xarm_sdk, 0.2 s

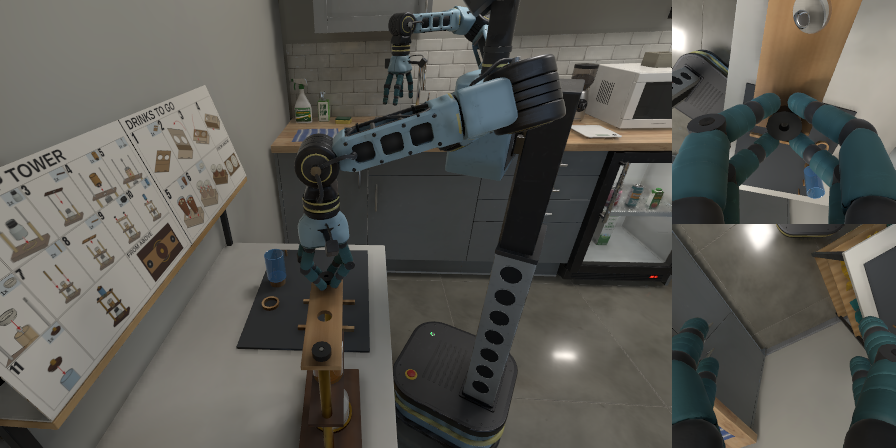R 378 -160 478, 0 0 -100, 0 100 0, 112, tips 19 -66 131, 19 66 131, -19 66 131, -19 -66 131. L 160 616 317, 0 -1 -100, 71 70 -1, 5, tips 19 11 132, 19 -11 131, -19 -12 132, -19 12 131. Base. Camera -142 1023 719, 49 -71 -50, -84 -54 -3
right.set_servo_cartesian([378.3, -159.9, 478.2, -180.0, -0.2, 180.0])
right.set_gripper_position(850)
right.move_thumb(18.6, -65.8, 131.2)
right.move_index(18.6, 65.7, 131.2)
right.move_middle(-18.6, 65.7, 131.2)
right.move_ring(-18.6, -65.7, 131.2)
left.set_servo_cartesian([160.2, 616.1, 316.8, -179.6, 0.3, 134.4])
left.set_gripper_position(38)
left.move_thumb(18.7, 10.7, 131.6)
left.move_index(18.6, -10.6, 131.2)
left.move_middle(-18.6, -11.5, 131.6)
left.move_ring(-18.6, 12.4, 131.4)
base.move(0.0, 0.0, 0.0)

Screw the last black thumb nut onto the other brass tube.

right.set_servo_cartesian([378.2, -159.9, 478.2, -180.0, -0.1, 180.0])
left.set_servo_cartesian([160.3, 616.3, 316.5, -179.6, 0.3, 133.3])
left.set_gripper_position(24)
left.move_thumb(18.7, 9.7, 131.6)
left.move_index(18.6, -10.2, 131.0)
left.move_middle(-18.6, -9.5, 131.6)
left.move_ring(-18.6, 10.0, 131.4)
